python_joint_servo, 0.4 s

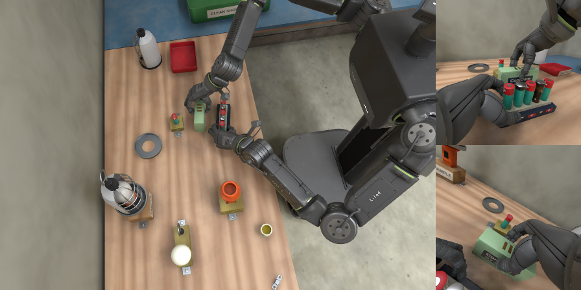R joints 106 29 -121 94 -118 49 -85, 616 -86 56, 4 20 -98, 99 -16 1, 36, tips 13 15 105, 20 63 106, 6 63 106, -9 36 47, -18 35 43. L joints 44 32 -56 102 49 -41 61, 545 -23 25, -5 -73 -69, -98 16 -10, 31, tips 14 -18 105, 20 -61 105, 7 -61 103, -8 -34 54, -18 -33 50. Torso joints 630. Base. Camera 594 452 959, -2 -41 -91, -99 14 -4
right.servo_j([1.850, 0.499, -2.106, 1.638, -2.066, 0.857, -1.486])
right.gripper.move(0.036)
right.move_thumb(0.013, 0.015, 0.105)
right.move_index(0.020, 0.063, 0.106)
right.move_middle(0.006, 0.063, 0.106)
right.move_ring(-0.009, 0.036, 0.047)
right.move_little(-0.018, 0.035, 0.043)
left.servo_j([0.775, 0.551, -0.980, 1.775, 0.850, -0.711, 1.066])
left.gripper.move(0.031)
left.move_thumb(0.014, -0.018, 0.105)
left.move_index(0.020, -0.061, 0.105)
left.move_middle(0.007, -0.061, 0.103)
left.move_ring(-0.008, -0.034, 0.054)
left.move_little(-0.018, -0.033, 0.050)
torso.move(0.630)
base.move(0.000, 0.000, 0.000)

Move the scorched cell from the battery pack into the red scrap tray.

right.servo_j([1.936, 0.532, -2.093, 1.709, -1.998, 0.898, -1.505])
right.gripper.move(0.041)
right.move_thumb(0.013, 0.012, 0.104)
right.move_index(0.020, 0.066, 0.105)
right.move_middle(0.006, 0.067, 0.106)
right.move_ring(-0.009, 0.034, 0.053)
right.move_little(-0.019, 0.034, 0.048)
left.servo_j([0.772, 0.546, -0.988, 1.761, 0.855, -0.713, 1.061])
left.gripper.move(0.032)
left.move_thumb(0.012, -0.017, 0.105)
left.move_middle(0.005, -0.061, 0.105)
